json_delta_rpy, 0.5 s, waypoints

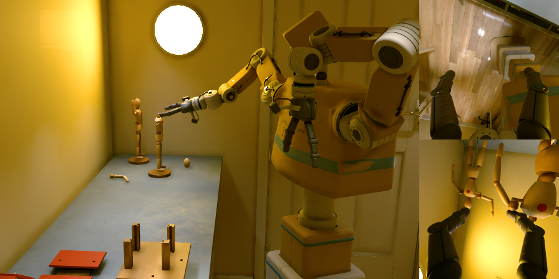R 347 -750 272, 79 -56 -27, 53 83 -17, 70, tips 0 -45 146, 0 42 147. L 228 267 335, 0 0 -100, 0 -100 0, 126, tips 0 75 146, 0 -74 147. Base. Camera 810 1302 660, -30 -92 -24, -95 31 1

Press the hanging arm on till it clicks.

{"right": {"position": {"x": -0.8, "y": -3.1, "z": 12.2}, "rotation": {"roll": -0.6, "pitch": 2.2, "yaw": 0.1}, "grip": 0.61, "thumb": {"thumb_x": 0.0, "thumb_y": 0.3, "thumb_z": 0.2}, "index": {"index_x": 0.0, "index_y": 7.7, "index_z": -0.2}}, "left": {"position": {"x": 1.2, "y": -3.7, "z": 0.8}, "rotation": {"roll": 0.2, "pitch": 0.1, "yaw": 0.0}}}
